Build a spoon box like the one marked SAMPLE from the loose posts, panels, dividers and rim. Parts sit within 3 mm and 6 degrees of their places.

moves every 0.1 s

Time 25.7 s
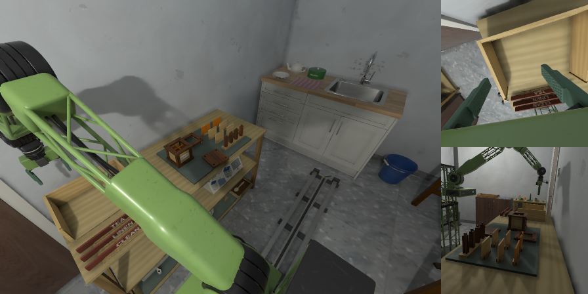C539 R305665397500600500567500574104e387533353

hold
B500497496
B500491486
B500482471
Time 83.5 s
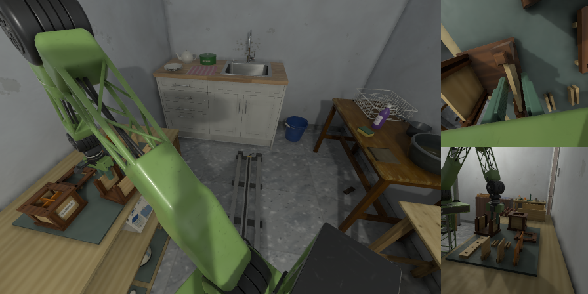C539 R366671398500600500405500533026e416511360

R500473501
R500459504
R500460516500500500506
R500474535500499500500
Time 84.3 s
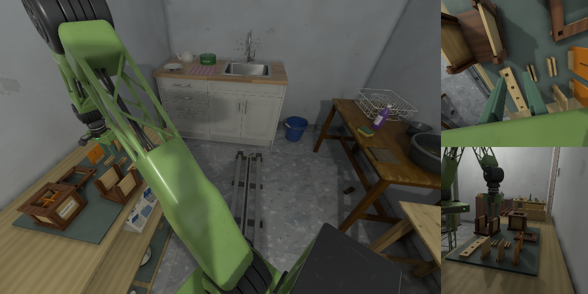C539 R365654423500600500404500529032e425509368

R500504555500497500500
R499504555501496500500
R499505555501496500500
R499506554500497500500
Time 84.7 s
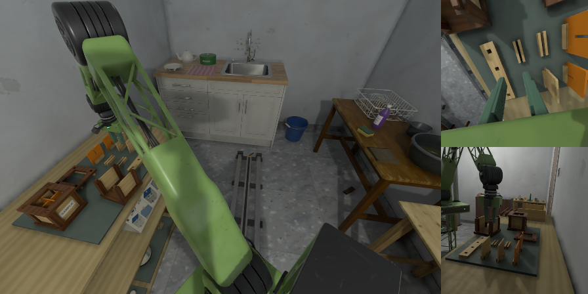C539 R365656448500600500403500523032e425519382

R499509553500497500500
R500513550501497500500
R499516540
R499517526
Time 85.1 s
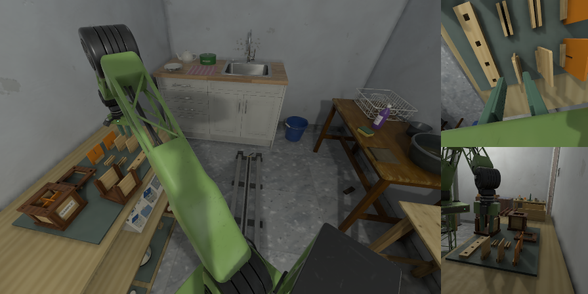C539 R365661469500600499402500520032e424531395

R499514513
R500509504
hold
hold
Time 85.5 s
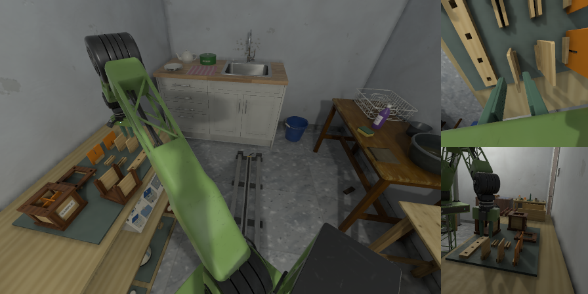C539 R365665472500600500402500520032e423535398

R500500500
hold
hold
R500506500
R500513500500499500500
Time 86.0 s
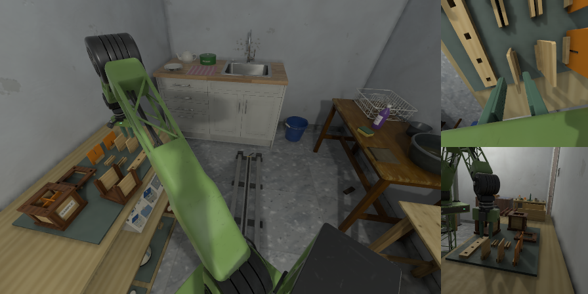C539 R365667472500600500402500519032e423536398

R500521500
R500524500
R500520500
R500512499
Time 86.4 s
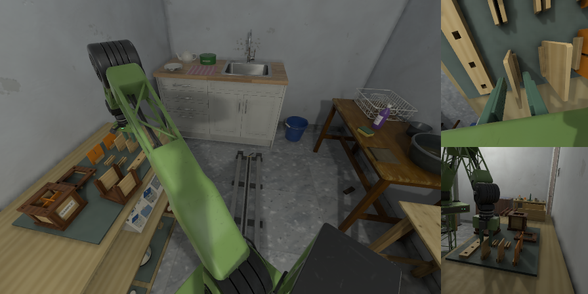C539 R365676472500600500402500519032e421540401

R500505499
R500502500
hold
R500499500500500500468
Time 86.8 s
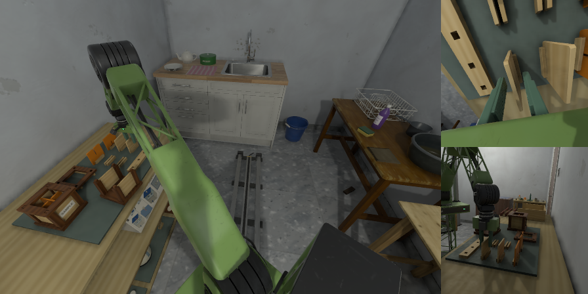C539 R365676472500600500402500519032e421541401

hold
hold
hold
hold
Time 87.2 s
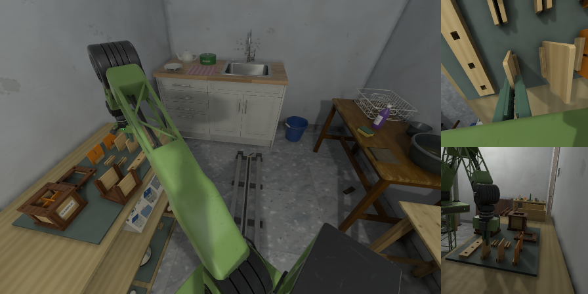C539 R365676472500600500402500519005e421541401

hold
hold
hold
R500492500
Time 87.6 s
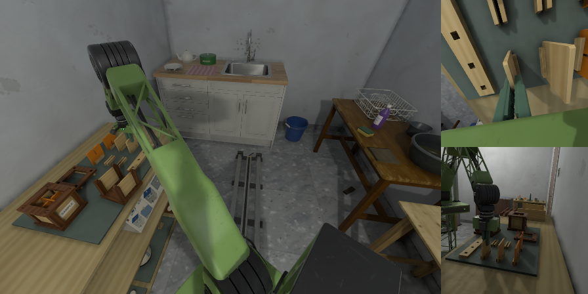C539 R365676472500600500402500519004e421541401

R501481499500501500500
R502467491500503500500
R503459482500507499500
R505460470499516497500
